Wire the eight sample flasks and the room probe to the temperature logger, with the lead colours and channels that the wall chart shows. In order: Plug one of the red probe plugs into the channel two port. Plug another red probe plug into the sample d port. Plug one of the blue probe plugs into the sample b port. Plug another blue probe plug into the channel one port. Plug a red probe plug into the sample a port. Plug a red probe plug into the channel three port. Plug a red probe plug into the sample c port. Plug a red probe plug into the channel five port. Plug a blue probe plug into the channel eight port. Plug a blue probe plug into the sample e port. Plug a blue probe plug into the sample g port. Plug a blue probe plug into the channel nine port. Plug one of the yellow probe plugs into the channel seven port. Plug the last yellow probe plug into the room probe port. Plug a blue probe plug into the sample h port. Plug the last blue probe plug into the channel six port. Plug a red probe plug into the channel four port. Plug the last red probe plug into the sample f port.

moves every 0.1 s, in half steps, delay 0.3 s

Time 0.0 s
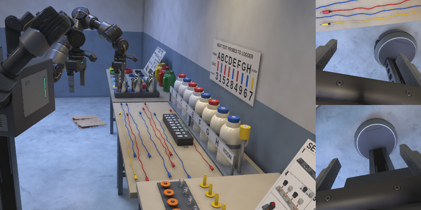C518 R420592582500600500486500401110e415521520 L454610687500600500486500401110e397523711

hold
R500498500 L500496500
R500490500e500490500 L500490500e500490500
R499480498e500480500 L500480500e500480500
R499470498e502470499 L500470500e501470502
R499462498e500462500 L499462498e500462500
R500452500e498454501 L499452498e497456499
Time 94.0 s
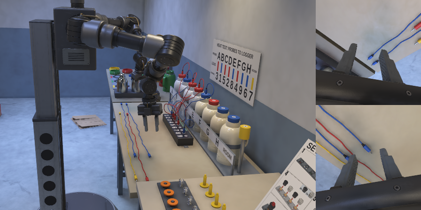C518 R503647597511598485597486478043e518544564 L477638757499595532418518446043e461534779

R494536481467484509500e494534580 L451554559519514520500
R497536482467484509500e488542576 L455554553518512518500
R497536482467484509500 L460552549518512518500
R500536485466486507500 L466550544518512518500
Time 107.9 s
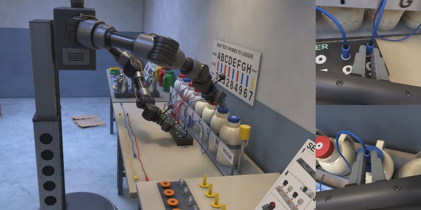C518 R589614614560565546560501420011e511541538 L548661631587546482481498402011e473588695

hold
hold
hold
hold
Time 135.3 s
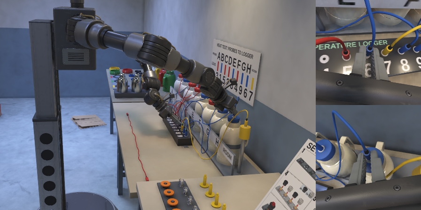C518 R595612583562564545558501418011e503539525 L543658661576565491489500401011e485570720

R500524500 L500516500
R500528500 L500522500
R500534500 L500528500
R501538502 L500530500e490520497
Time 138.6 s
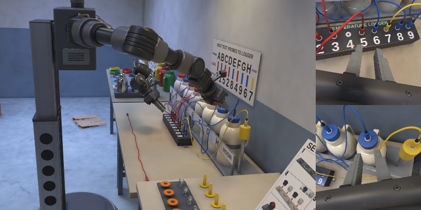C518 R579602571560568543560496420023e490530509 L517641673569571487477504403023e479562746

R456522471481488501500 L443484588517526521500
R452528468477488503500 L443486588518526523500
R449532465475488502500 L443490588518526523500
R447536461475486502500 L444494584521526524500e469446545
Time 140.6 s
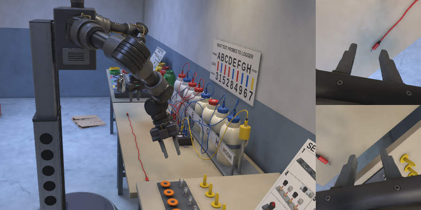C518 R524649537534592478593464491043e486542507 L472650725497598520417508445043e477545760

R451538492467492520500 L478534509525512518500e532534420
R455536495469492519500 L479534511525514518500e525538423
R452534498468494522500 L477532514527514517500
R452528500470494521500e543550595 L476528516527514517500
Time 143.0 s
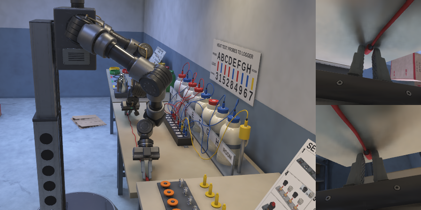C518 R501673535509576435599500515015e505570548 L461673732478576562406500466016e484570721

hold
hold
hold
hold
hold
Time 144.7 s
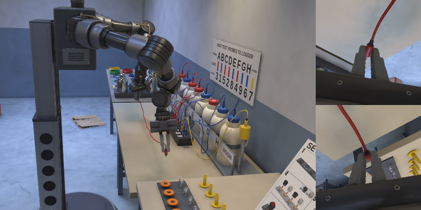C518 R522640544513592463598483494011e503537524 L479642731491593537419515443011e485535748

R562420541525514488500 L555432497485484480500
R564420545524514490500 L557436496485486480500
R565424547524516490500 L558440494485486480500
R567424553525516488500 L562442492485486480500e475456523
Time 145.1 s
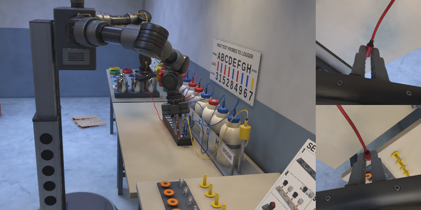C518 R535622552518596479595477480011e499527519 L490627731502597525429519432011e479521759

R564428556525514488500e504466509 L561446490485486480500
R564430560524514490500 L562448488485486480500
R563434565524514490500 L563454485487486479500
R564436571525516488500 L566460482487486479500
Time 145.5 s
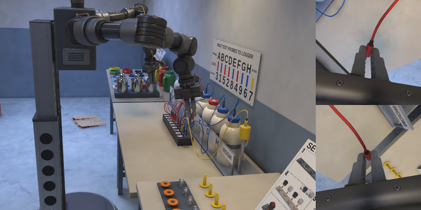C518 R549606563525597495590475465011e499520520 L503615729514598515439520423011e473512764

R562444572525516488500 L564466478486486477500
R560446579525516488500 L567472473485486478500
R556452585527516487500 L566480466485486478500
R553460593527516487500 L564488461484486476500e514510486
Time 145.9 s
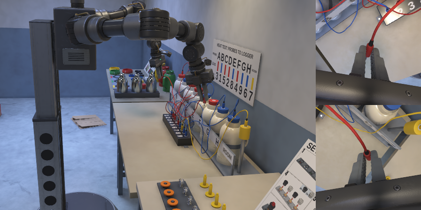C518 R562593577532594509584476451011e503516525 L517606725527596508451521415011e471510766

R548470597527516487500 L562498455486486476500
R544476601527516487500e524506542 L562508446483488475500
R534486603528514489500e525512544 L557518440483488475500
R526496606528514489500e525524546 L553528433480486473500
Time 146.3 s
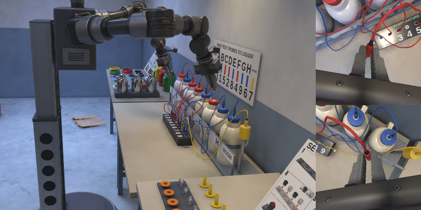C518 R574584597543588522575479437011e508516533 L531603717542591501463518409011e474512763

R519506609528514489500e523532545 L547538425480484473500
R511516606528514489500e523538547 L541546421480486473500
R501522603528514489500 L535552417480486473500
R495530597526512489500 L526558416480486473500
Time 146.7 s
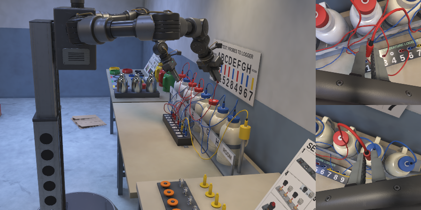C518 R580583619552579533566487426011e513520543 L542609703558581494476511404011e480522757

R496534580520510492500 L505560427483488479500e514582460
R499538561515506494500 L480560441487492484500e507568469
R505540534 L455560460e499558483
R512542514504500498500 L440566475498500496500e494556490
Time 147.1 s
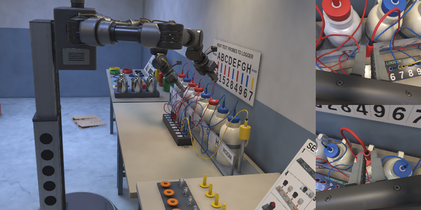C518 R581589639561568541558497419011e517530553 L548620686572569491487501401011e484540748

R510542504 L452574487499500498500e495548487
R506544500 L474584494
R504544498 L495588498e486566486
R502544499 L504588500e474580494
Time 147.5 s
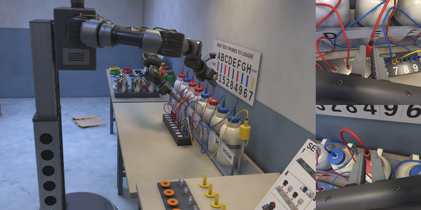C518 R583597644562566543557500418011e518537557 L538634680575566490489498401011e484551745

R500532500 L508566503e478562494
R498518501 L503540503
R498508501 L501520502
hold
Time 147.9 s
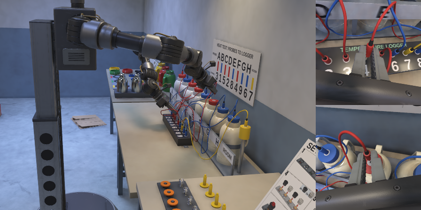C518 R583606644562566543557500418011e517542557 L539652680575566490489498401011e480565742

hold
hold
L502502499498500490500e495512498
L504502500496500480500e490526496
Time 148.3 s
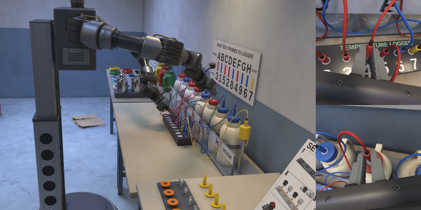C518 R583607644562566543557499418011e517543558 L539654680575565490489498401011e480567741

R501500502 L503504501496500476500e485534491
R501502502502502499500 L503502501496500476500e485536489
R499506503 L501506502498500484500
R498510501 L500510500e488522496
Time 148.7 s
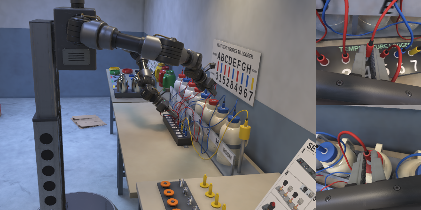C518 R583607644562566543557499418011e517543558 L539655680582557489488497401011e478571741

R500510500 L500510500e486520502
R499510498 L498510501e486518503
R500508500 L500508500e488516503
R500510500 L500510500e488516503
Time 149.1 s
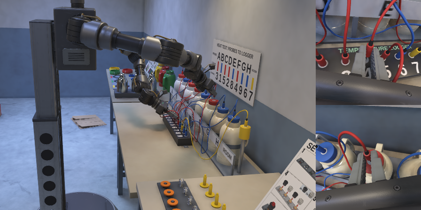C518 R583609644562565543557500418011e517545558 L540657680585551488488497401011e475577740

R500512500 L500512500e487518501
R500512500 L500516500e487518501
R500510500
R500510500
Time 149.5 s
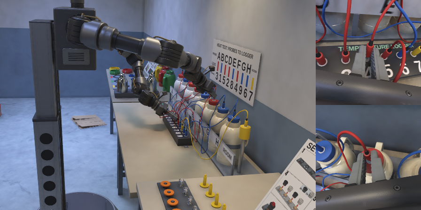C518 R583611644563565543557500418011e517546558 L540658681586550488488497401011e472580740

hold
hold
L498506501
L500498500e492502512
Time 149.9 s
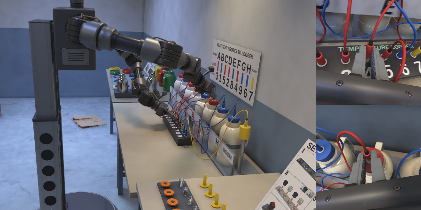C518 R583611644563564543556500417011e517547558 L540658681586549488488497401011e472581740

L502496499e488504513
L504492500498500501500e490504508
L502496499
L500502500
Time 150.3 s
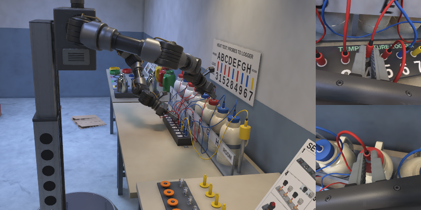C518 R583612644563565543557500418011e517547558 L540657681585551488488497401011e471582742

L500506500
L500508500
L500510500
L500512500
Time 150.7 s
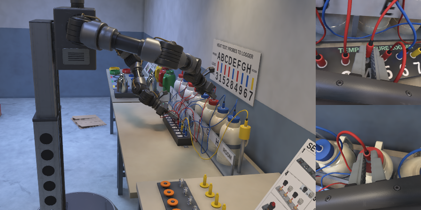C518 R583612644563565543557500418011e517547558 L540657681585551488488497401011e470583742

L498512501
hold
hold
hold
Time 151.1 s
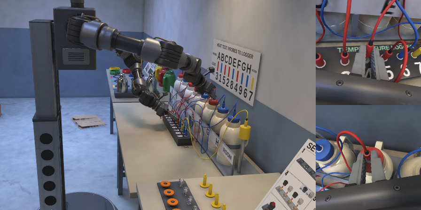C518 R583612644563565543557500418011e517547558 L541658680586550488488496401011e469584741

L496508502500500496500
L496506502500500489500e488522492
L496502502501500487500
L496502502501500487500e483526490
L498508501
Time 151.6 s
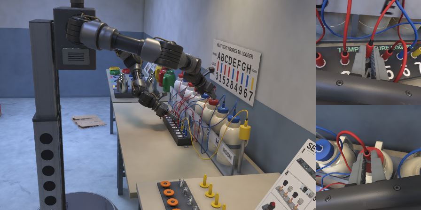C518 R583612644563565543557500418011e517547558 L540658680588545488488496401011e468586740

L498516501e482520494
L498518501
hold
hold
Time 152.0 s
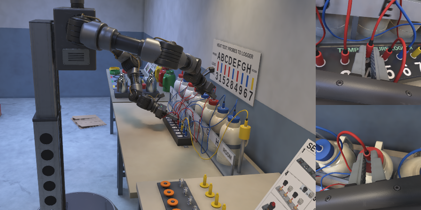C518 R583612644563565543557500418011e517547558 L540658680591539488488497401011e465590738

R500510500 L500518500
R500520500 L500522500e488514498
R500528500 L500528500e481520497
R503534501 L500534500e482520494
